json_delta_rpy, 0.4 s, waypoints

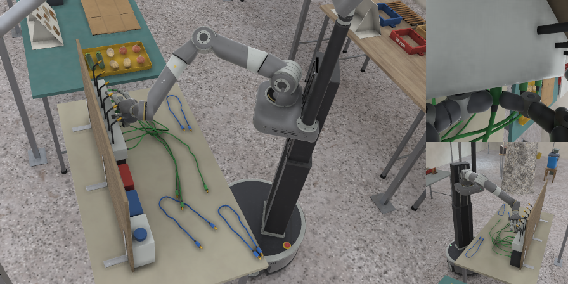R 806 68 1010, 65 -48 -59, 34 -52 79, 6, tips 0 -18 157, 30 94 177, 0 12 161, -30 94 176. Base. Camera 230 1498 2454, 5 -68 -73, -98 -17 9

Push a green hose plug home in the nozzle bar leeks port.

{"arm": {"position": {"x": 0.7, "y": 0.8, "z": 0.7}, "rotation": {"roll": 0.1, "pitch": -0.2, "yaw": 0.2}, "thumb": {"thumb_x": 0.0, "thumb_y": -1.0, "thumb_z": 0.0}, "index": {"index_x": 0.0, "index_y": -0.1, "index_z": 0.1}, "middle": {"middle_x": 0.0, "middle_y": 1.0, "middle_z": 0.0}, "ring": {"ring_x": 0.0, "ring_y": 0.1, "ring_z": -0.1}}, "base": {"forward": 0.1, "left": 0.0, "turn_left": 0.0}}
